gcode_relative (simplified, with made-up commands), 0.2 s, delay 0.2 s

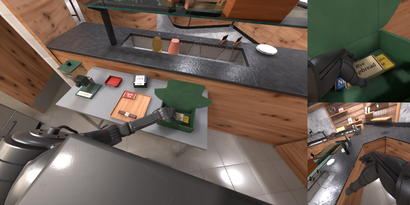R 479 -376 1445, 82 9 -57, 3 -99 -11, 81, tips 13 -10 103, 18 89 104, 3 90 105, -11 90 102, -24 88 86. L 491 -33 832, 1 -40 -91, -100 -2 0, 38, tips 13 -4 104, 12 -72 105, 6 -37 53, -8 -34 48, -18 -34 44. Base. Head 17 56. Camera 121 20 1503, 53 17 -83, 30 -95 0

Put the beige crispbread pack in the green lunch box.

T2 G91 G1 X-1.8 Y0.0 Z23.6 A0.0 B0.0 C0.0 S45.5
T2 M100 (thumb) -0.2 4.0 0.0
T2 M100 (index) -0.1 -6.8 0.0
T2 M100 (middle) 0.0 1.1 3.0
T2 M100 (ring) 0.0 0.1 2.3
T2 M100 (little) -0.3 0.0 1.0
